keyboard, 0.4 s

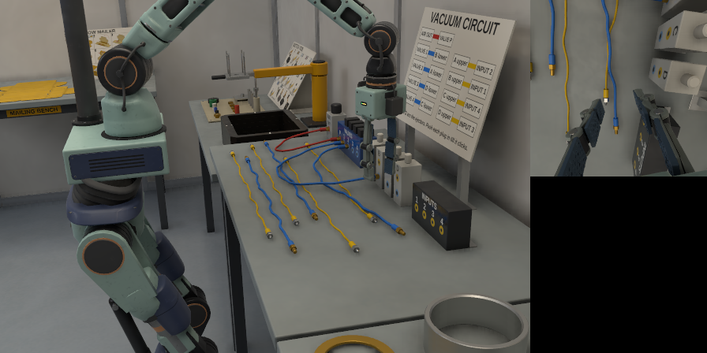R 230 449 1264, 0 100 0, 84 0 54, 50. Base. Camera 564, -2 34 94, 100 5 0

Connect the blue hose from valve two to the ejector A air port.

> d16 f20 s75 e11
